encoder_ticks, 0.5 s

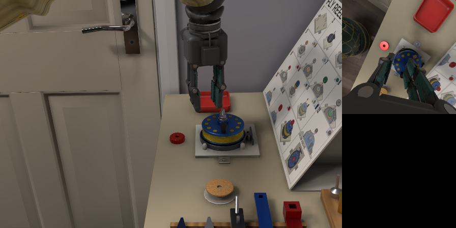R joints 117 9 58 85 -58 -67 -25, 777 117 112, 0 1 -100, 100 -5 0, 34. Torso joints 565. Camera 522 -711 548, 18 86 -48, 97 -24 -6
3378,2147,2703,3019,1384,1283,1763,34,565

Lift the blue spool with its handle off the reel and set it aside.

3366,2134,2675,2967,1399,1287,1880,34,564
